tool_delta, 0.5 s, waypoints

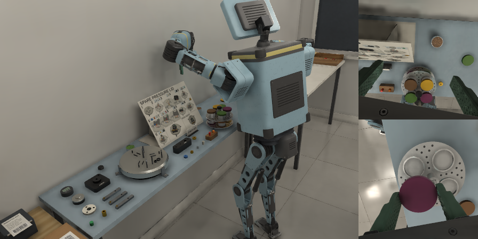R 517 717 2110, -4 100 -6, -81 0 58, 57. L 23 557 1901, 0 100 0, 76 0 66, 110. Base. Camera 895, -3 43 90, 100 7 0

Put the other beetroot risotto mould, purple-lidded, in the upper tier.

R526494516501501500490 L500500500 B500500500
